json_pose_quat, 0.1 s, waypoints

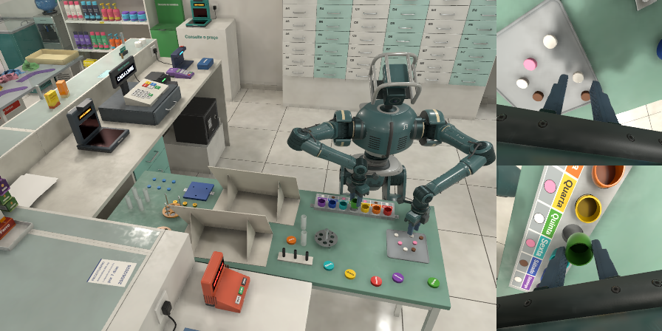R 319 -157 78, -1 0 -100, 86 51 0, 37. L 468 79 44, 0 0 -100, -65 76 0, 34. Base. Camera 1723 -477 1335, -80 -10 -60, -9 99 -6
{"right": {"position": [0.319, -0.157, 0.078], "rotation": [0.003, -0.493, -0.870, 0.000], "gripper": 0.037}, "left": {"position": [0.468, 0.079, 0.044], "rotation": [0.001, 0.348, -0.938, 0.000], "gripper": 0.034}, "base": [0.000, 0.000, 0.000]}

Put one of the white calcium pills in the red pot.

{"right": {"position": [0.306, -0.157, 0.061], "rotation": [0.003, -0.493, -0.870, 0.002], "gripper": 0.032}, "left": {"position": [0.468, 0.078, 0.045]}}
